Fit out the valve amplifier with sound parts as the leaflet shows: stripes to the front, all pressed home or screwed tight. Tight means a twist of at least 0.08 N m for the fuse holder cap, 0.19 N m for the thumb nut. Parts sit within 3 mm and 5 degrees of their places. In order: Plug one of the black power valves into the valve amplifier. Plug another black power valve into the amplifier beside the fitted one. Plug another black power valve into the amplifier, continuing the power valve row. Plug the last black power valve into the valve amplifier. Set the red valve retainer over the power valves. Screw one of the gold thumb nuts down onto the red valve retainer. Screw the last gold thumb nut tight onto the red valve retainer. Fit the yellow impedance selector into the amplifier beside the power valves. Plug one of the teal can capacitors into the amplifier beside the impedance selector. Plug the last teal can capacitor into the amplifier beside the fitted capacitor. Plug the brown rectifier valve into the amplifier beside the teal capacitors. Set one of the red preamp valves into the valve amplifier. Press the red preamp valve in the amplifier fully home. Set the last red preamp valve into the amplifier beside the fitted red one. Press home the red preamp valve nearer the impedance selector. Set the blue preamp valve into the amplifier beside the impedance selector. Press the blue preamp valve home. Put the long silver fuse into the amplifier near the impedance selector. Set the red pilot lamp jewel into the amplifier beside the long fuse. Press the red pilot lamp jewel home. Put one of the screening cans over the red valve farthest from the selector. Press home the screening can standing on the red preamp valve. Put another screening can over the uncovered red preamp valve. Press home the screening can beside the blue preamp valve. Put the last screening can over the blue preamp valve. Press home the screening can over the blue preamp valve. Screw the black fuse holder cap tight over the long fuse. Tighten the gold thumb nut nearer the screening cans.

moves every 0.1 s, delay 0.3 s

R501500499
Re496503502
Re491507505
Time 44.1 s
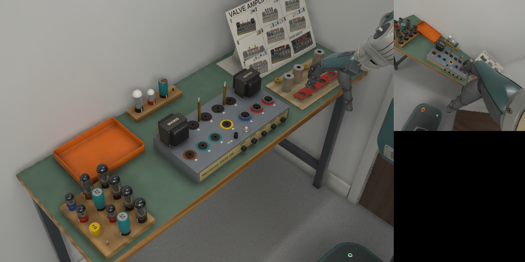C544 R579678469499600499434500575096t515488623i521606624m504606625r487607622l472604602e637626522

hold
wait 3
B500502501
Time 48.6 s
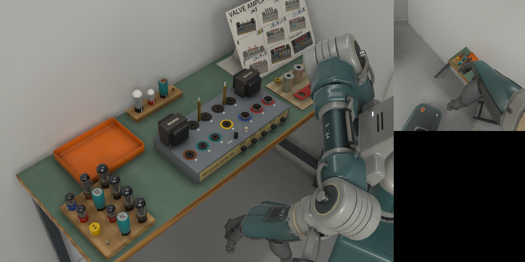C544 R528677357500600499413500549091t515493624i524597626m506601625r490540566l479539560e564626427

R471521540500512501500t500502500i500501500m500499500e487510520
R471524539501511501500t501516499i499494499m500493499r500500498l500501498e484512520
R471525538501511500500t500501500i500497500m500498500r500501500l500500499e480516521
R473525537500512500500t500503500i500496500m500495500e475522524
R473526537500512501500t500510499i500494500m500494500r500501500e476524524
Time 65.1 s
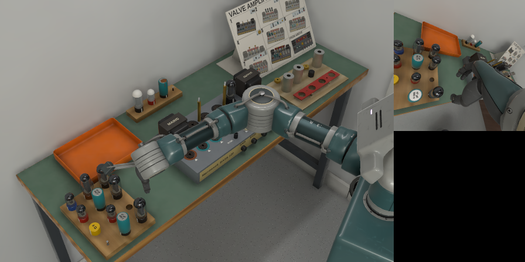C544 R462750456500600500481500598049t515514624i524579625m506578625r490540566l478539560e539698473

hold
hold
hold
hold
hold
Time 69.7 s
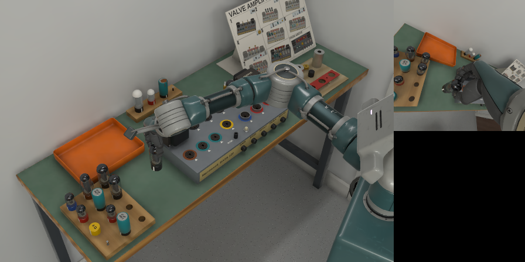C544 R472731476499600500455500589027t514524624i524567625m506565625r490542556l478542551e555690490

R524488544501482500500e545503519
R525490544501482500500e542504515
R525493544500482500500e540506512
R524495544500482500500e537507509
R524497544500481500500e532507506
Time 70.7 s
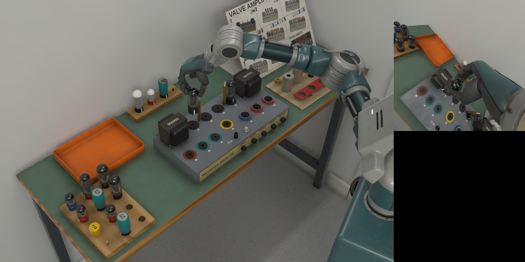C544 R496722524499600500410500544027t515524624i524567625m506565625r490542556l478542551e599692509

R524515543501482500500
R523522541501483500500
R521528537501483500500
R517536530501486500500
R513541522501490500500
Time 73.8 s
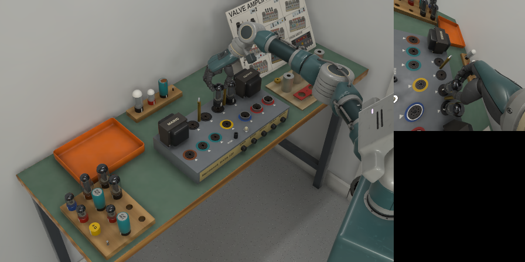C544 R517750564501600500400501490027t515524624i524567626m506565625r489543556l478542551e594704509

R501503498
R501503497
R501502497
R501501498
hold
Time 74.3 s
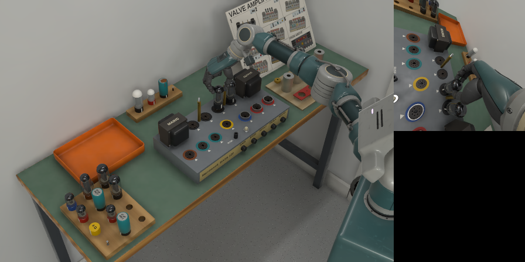C544 R517752564502600500400502491027t515524624i524567626m506565625r489543556l478542551e594705508

hold
hold
R501499497500502500500
R501499497500503500500
R501501498500503500500
R501504498
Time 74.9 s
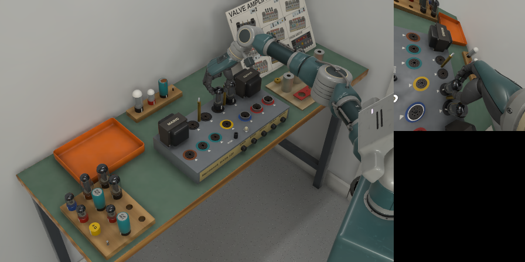C544 R517754564502600500400502491027t515524624i524567626m506565625r489543556l478542551e594705508

R500507498
R501510498
R501515497
R501518498t505534487i497480493m500485494
R501519499t504534487i497482494m500484494
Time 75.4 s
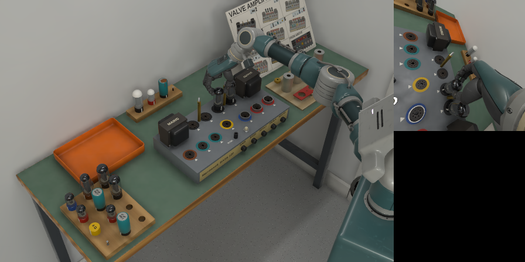C544 R517755564502600500400502494027t515524624i524567626m506565625r489543556l478542551e595706509

hold
R502516497500499498500
hold
hold
R502509497t503527492i498487496m499489496
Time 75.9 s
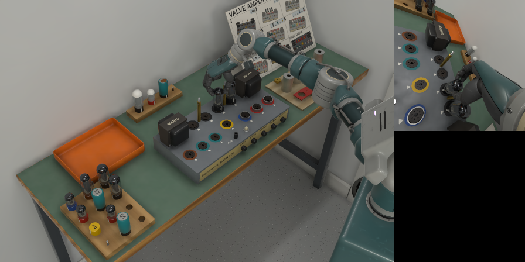C544 R516756564500600500400500495027t515524624i524566625m506564624r489543556l478542551e594707508

R502502497t501509498i499496499m500496499
R502500497t500499500i500501500m501500500
R501498497t500499500i500501500m501501500
R502493497t500499500i500502500m500502500
R502486497t500499500i500502500m500502500
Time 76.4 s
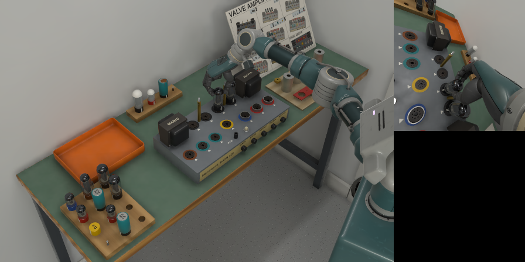C544 R516756564501600500400501494027t515523624i524566625m505565624r489543556l478542551e594707508

R501474497t500496500i500505500m500506500r500499501l500499501
R501468497i500506500m500508500r500500503l500500503
R501469498t500498500r500499504l500499504e496485499
R501475499r501497504l501498506
R501485499r500498506
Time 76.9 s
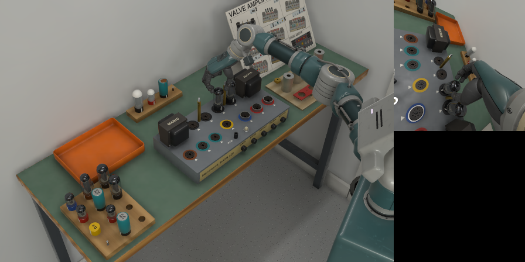C544 R517750564502600500400502494034t515520624i524570625m506569625r489543556l478542551e595704509

R500495497r500499505l501500502
Rl501500502
Rr500500502
hold
B503507500
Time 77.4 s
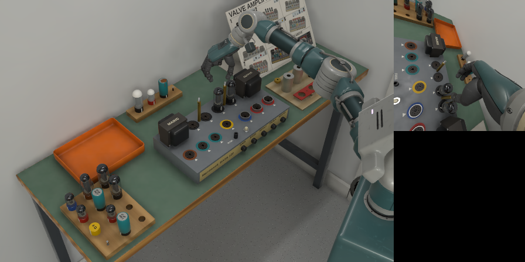C544 R517740564502600500400502494042t515518624i524575625m506575625r490540564l478540558e595699509

B509520500
B515535500
B520546500
B523552500
B523553500
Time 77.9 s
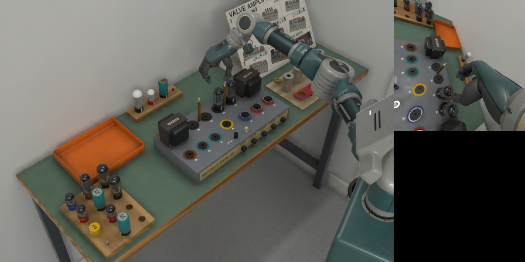C544 R513740562502600500400502494042t515518624i524575625m506575625r490540566l479540559e592699507

B521549499
B518541499
B514530499
B508517500
hold
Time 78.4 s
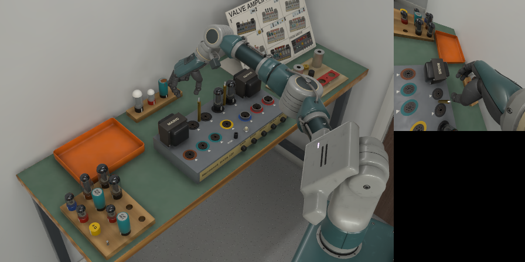C544 R489740542502600500400502494042t515518624i524575625m506575625r490540566l479540559e569699489

hold
hold
hold
hold
hold
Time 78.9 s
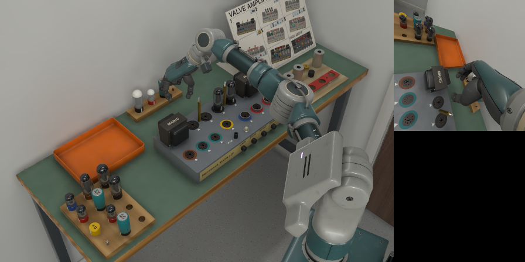C544 R485740539502600500400502494042t515518624i524575625m506575625r490540566l479540559e562699483

R501499498
hold
hold
hold
R499491495500502500500t500497500i500504500m500503500
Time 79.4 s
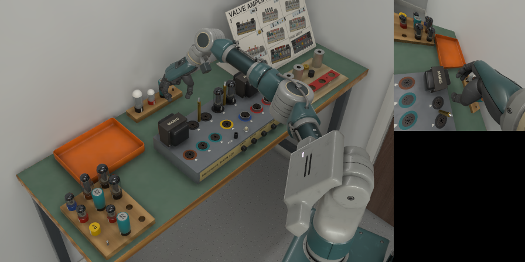C544 R484740539502600500400502494042t515518624i524575625m506575625r490540566l479540559e562699483

R496483491500505500500
R492482486501510500500
R489486481501514500500
R486490477500516500500
R484493476500517500500
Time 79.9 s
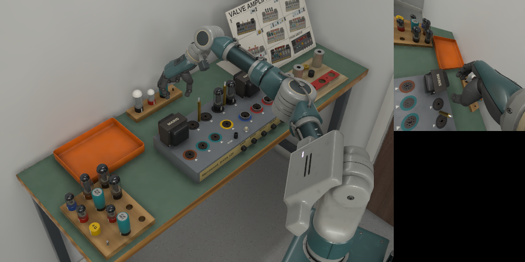C544 R482735537502600500400502500047t514516624i524578625m506578625r490540566l479540559e563698483

R484496475501518500500
R484497475501519500500
R485499475500519500500
R484500475500518501500e494494500
R484501476500518501500
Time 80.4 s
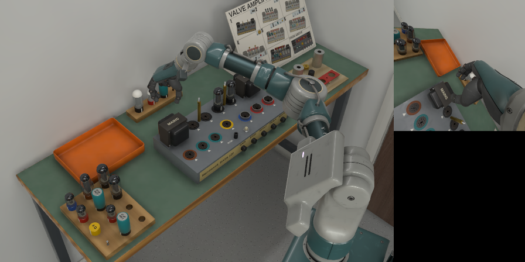C544 R475732526502600500404502527048t514515624i524579625m506578625r490540566l479540559e570697484

R484501476500518500500
R484503475500518500500
R484504475501519500500
R484504475501519500500
R484505476500518500500
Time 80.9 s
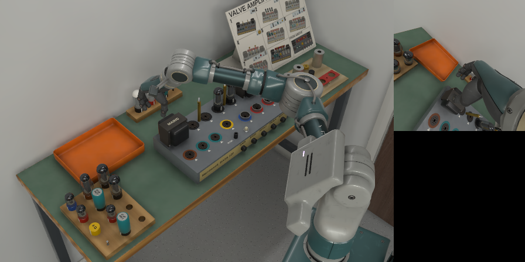C544 R466732512502600500420501560048t514515624i524579625m506578625r490540566l479540559e567694484

R484505476500518500500e473496494
R484506476501518500500
R484506476501518500500
R485508476500518500500
R485509476500519500500
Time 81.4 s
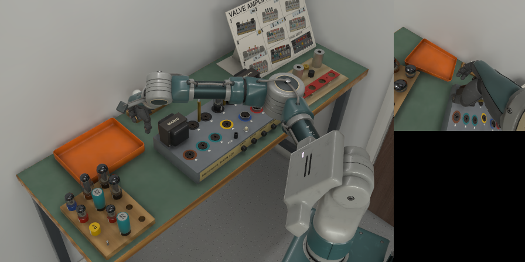C544 R457735500501600500445501584048t514515624i524579625m506578625r490540566l479540559e555693482

R484509476501519500500
R484510475501518500500
R484511475501518500500
R484513476501518500500e465505479
R484516476501518501500e468506478
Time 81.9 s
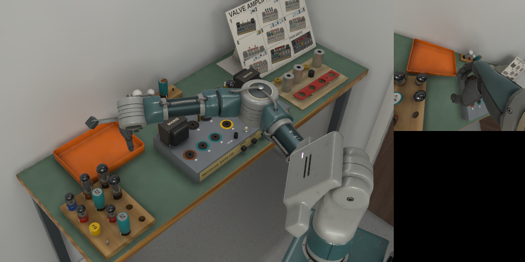C544 R448740487501600501477500597048t514515624i524579625m506578625r490540566l479540559e538694475

R485521476500517501500
R487526479500516500500
R491525486500511500500
R496522492
R500513497500501500500
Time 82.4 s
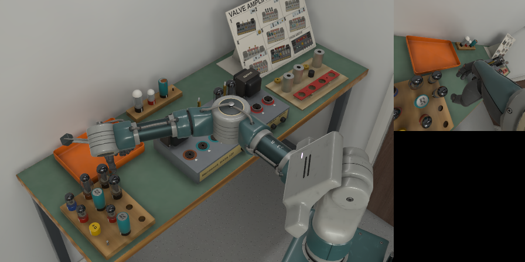C544 R440750475500600501510499599048t514515624i524579625m506578625r490540566l479540559e521698464

hold
hold
hold
hold
hold
R501499500
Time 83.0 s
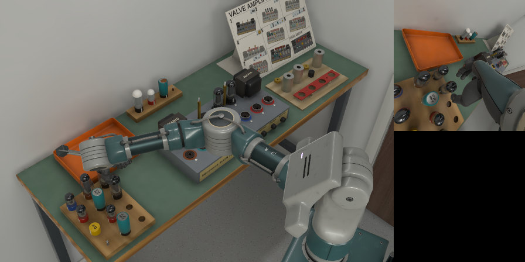C544 R438758472501600501517499598048t514515624i524579625m506578625r490540566l479540559e516703459

hold
hold
R500499499
hold
hold
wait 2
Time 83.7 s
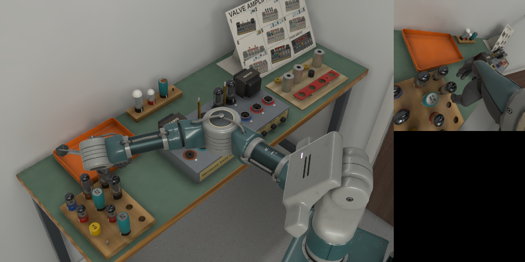C544 R438758473501600501517499598048t514515624i524579625m506578625r490540566l479540559e516703459

hold
R501507498t501506500i500495500m500496500
R500514497500500501500
R500518498
R500515498t500504500i500495500m500496500
R501509498t500503500
Rt500503500i500496500m500496500
Rt500503500i500496500m500496500
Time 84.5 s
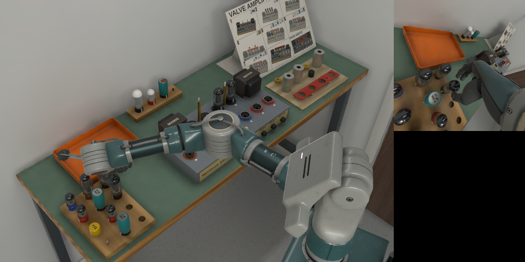C544 R438763472500600500517500599039t515520624i524574625m506575625r490540566l479540559e516706459

Rt500504500i500495500m500496501
Rt500499500i500501500m500496501
Rm500496500
Rt500506499i499496499m500498499
Rt501518496i499490498m500495497r500501498l500500499
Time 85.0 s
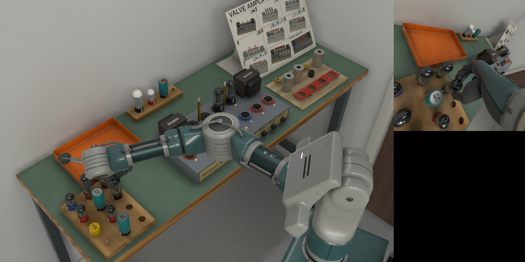C544 R438765472500600500517500599032t515523624i524570625m506570625r490540566l479540559e516707458

Rt501517496i499491498m500496498r500500497l500500497
Rt501517496i499492498m500494498
Rt502519495i499490498m500492497r500500497
Rt502520495i499489498m500491497r500500497l501501498
Rt502521494i498489497l501501498
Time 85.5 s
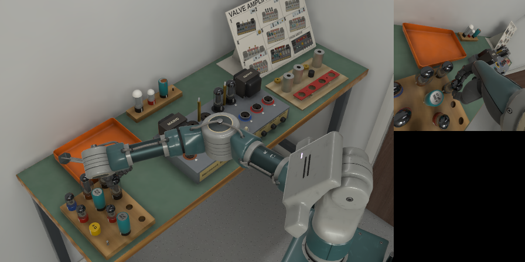C544 R438765472500600500517500599028t515524624i524568625m506567625r490540564l479540558e516707458

Ri498488497r500500497l501501498
Rt503522494m499491497l500500498
R500498499t503526492i498486496m499489496r500501497l500500498
R501490499t503528491i498485496m499488496l500500498
R502479500500499500500t503529490i498484495m500488495r500501498l500501498e502488503
R506467505500496500500t504530489m500487495r500501499e510480510
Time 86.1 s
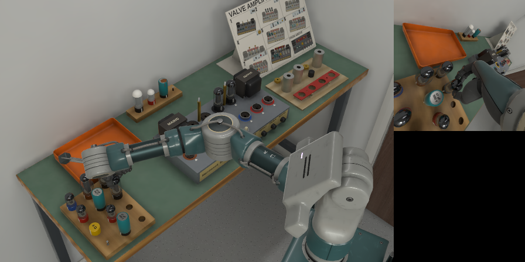C544 R438765472500600500517500599028t515525624i524568625m507567625r490540560l479541554e516707458

R512460512500493500500t504532488i498483494m500486494r500501499
R519458520500489500500t504534487i498482494m499485494r500501499
R524461525500485500500r499501499
R527466529500483500500r499501499
R528469530500482500500e544486524
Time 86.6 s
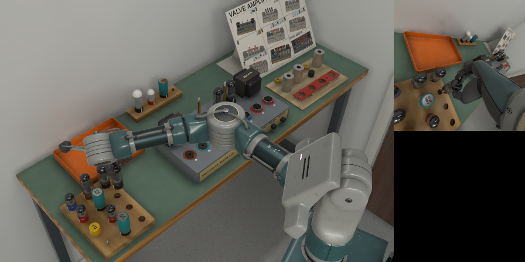C544 R439755474500600501513500599027t515525624i524568625m506567625r490541557l478541551e520700463

R527471530500482500500e543487520
R527474529500483500500e543492517
R527477529500483500500e543496514
R528479530500482500500e540495511
R528481530500482500500
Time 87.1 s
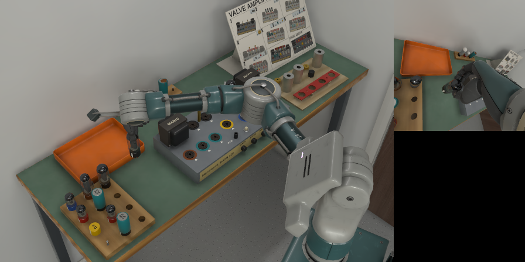C544 R454734492499600500481499598027t515525624i524568625m506566625r490543556l478542551e542691477

R528481530500482501500
R527483530500482501500
R527484530501483500500
R527486530501483500500
R528488530500482500500
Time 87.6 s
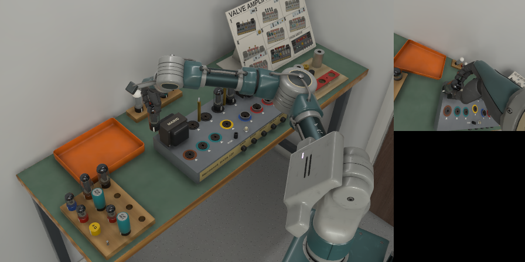C544 R468724509499600500449499586027t515525624i524568625m506566625r490543556l478542551e564690483

R528490530500482500500
R528491530501482500500e514500500
R528494530501482500500e512499499
R528497530500482501500
R527502530500482500500
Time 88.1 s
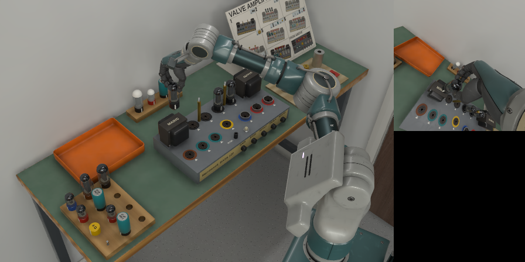C544 R482717525499600500426499568027t515525624i524568625m506566625r490543556l478542551e578691484

R527506530501482500500
R526514528501483500500i497481494
R524524525501485500500
R518535518501488500500
R511544509501493500500
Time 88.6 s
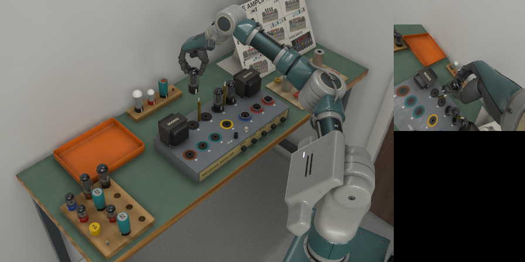C544 R498717544498600500407498537027t515525624i524568625m506566625r490543556l478542551e580692484

R505549503500497500500
R503548499
R501538497e500513500
R501526497e498507501
R500512498
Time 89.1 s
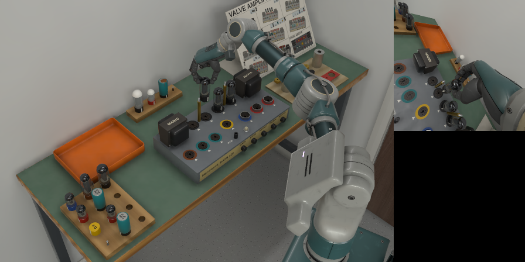C544 R505737553498600500402498520027t515525624i524568625m505566625r490543556l478542551e577699485

hold
hold
hold
R501499497
hold
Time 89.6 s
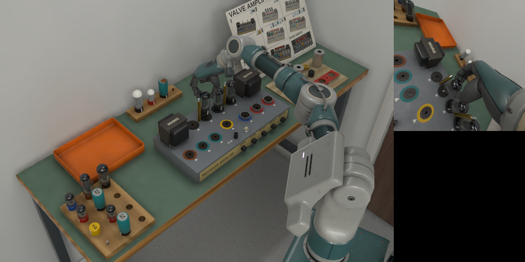C544 R505750553498600500402498520027t515525624i524568625m505566625r490543556l478542551e578703484

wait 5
R501498497
hold
hold
hold
R500499499500500499500
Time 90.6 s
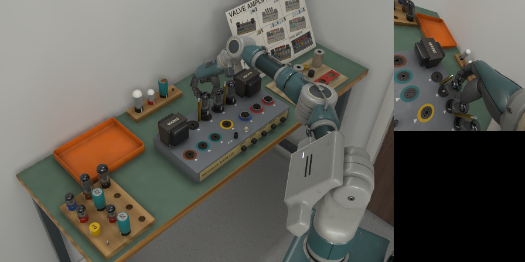C544 R506750553498600500402498520027t515525624i524568625m505566625r490543556l478542551e578703484

R501500499499500498500
R501501499499500498500
R501503498t505534486i497480493m500486494
R501503498
R501503498500500500500
R501504498
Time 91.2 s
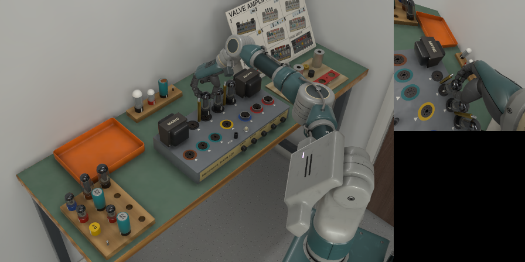C544 R506751554501600499402501520027t515525624i524568625m506566625r490543556l478542551e576703484

R500504498
R501502498
R501500497
hold
hold
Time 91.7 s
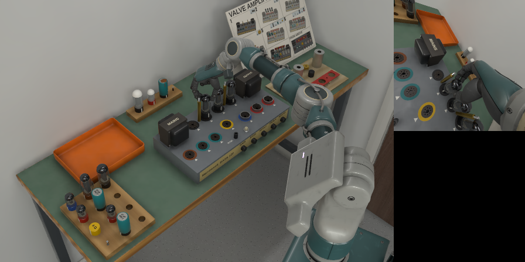C544 R506753554501600499402501520027t516526624i524568625m506566625r490543556l478542551e576704484

hold
R500499498
hold
R500501498
R501503498
R501507497
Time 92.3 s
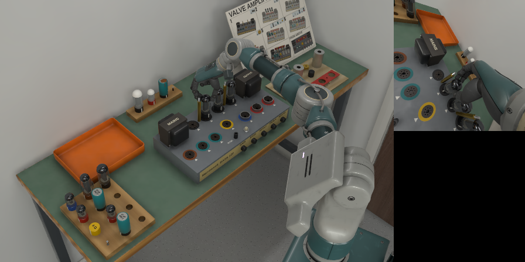C544 R506754554501600499402501520027t516526624i524568625m506566625r490543556l478542551e576704484

R501511497
R501515498t503534487m500487495
R501519499
R501519499i498483495m500486495
hold
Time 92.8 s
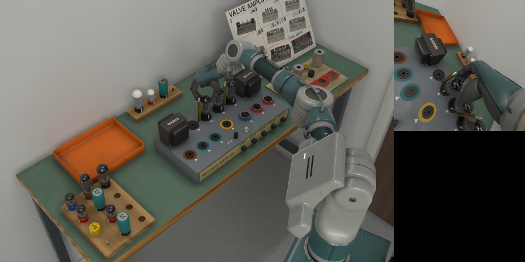C544 R506755553500600499402500520027t515525624i524568625m506566624r490543556l478542551e576705484

hold
R501508498t502518495i498491498m499493498
R501501497t500499500i499500500m500499500
R500499497i500501500m500501500
R501497497t500499500i500502500m500502500
R501491497t500499500i500502500m500502500
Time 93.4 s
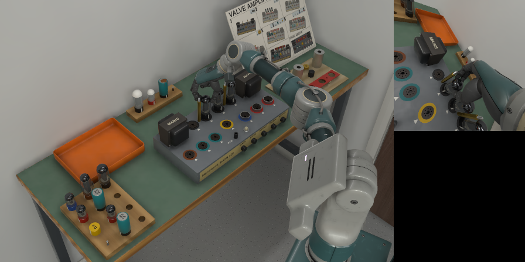C544 R506756554499600499402499520026t515525624i524567625m506566624r490543556l478542551e575705484

R501484497t500498500i500502500m500503500
R500478496t500492500i500508500m500509501r500500503l500499503
R498475495500502500500i500509500m500510501r500499504
R489474488500506500500i500506500r500498507l501498506
R479476479500510500500i500502500
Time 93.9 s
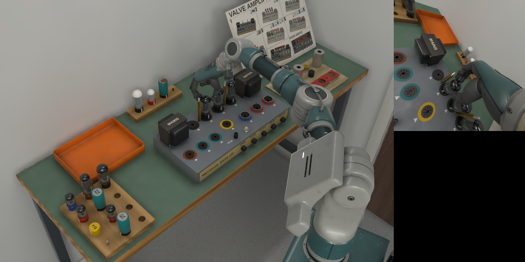C544 R506753554501600499402501520033t515522624i524570625m506568624r490543556l478542551e576704484

R472481472501514500500r500500504l500500503
R468486469501517500500t501500500r500500502l500500502
R466491468500518500500r500500502
R466494469500518500500
R466497468500517500500r500500502l501500501
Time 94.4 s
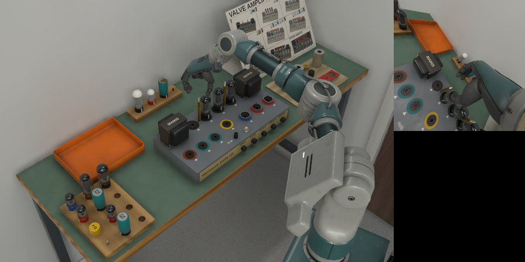C544 R498740546500600499406501533049t514514624i524578625m506578625r490541563l478539557e580700484

R466498468500517500500
R466499468500518500500e476490499
R466500468500518500500e471488499
R466500468501518500500
R466502469501518500500
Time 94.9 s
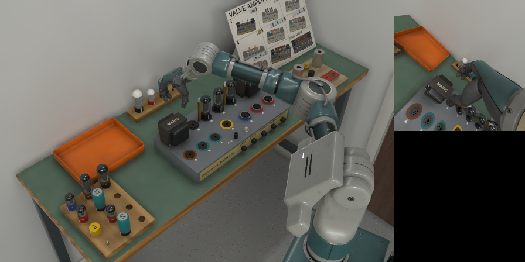C544 R481738531500600500419501559049t515514624i524578625m506578625r490541566l478539559e575698485

R466503469500518500500
R466505468500518500500
R466506468501517500500
R466507469501517500500e455500484
R466508469500518500500e451500479
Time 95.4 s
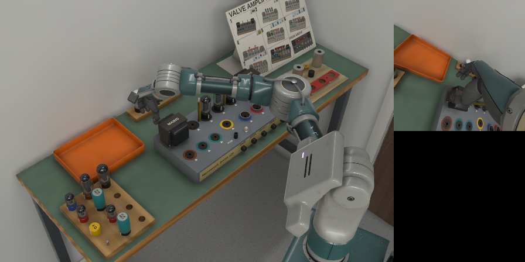C544 R461739513500600500446500584049t515514624i524578625m506578625r490541566l479539559e557695482

R466509468500518500500e452501475
R467512468501517500500
R467515469501517500500
R470522472501516500500
R474524476501513501500
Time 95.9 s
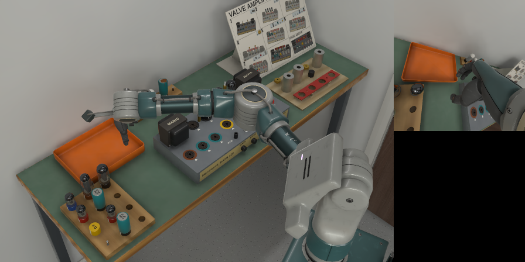C544 R442743496500600500476500597049t515514624i524578625m506578625r490541566l479539559e532695472

R485523485501508501500
R495520493500503500500
R500512498
hold
hold
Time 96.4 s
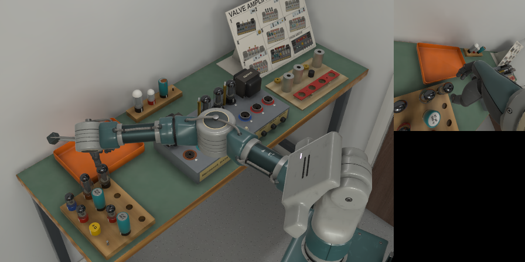C544 R428755483500600501501499600049t515514624i524578625m506578625r490541566l479539559e512701455

hold
hold
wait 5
R502499499
hold
R501499499
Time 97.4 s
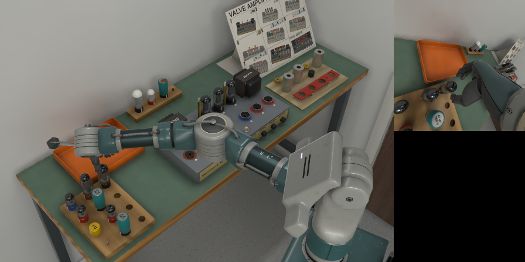C544 R427758483500600501502499600049t515514624i524578625m506578625r490541566l479539559e511703454

hold
R500501498t500503500i500497500m500498500
R500507499500501501500t500505500i500495500m500495500
R500513499t500505500
R500516499t500504500i500495500m500495500
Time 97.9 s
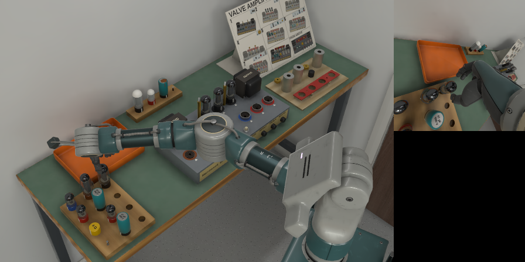C544 R428758483500600501502499600049t515514624i524578625m506578625r490541566l479539559e511703454

R500515498t500504500i500495500m500495500
R501508498i500495500
R501502499t500504500i500495500m500495500
Rt500504500i500495500m500495500
Rt500499500i499500500
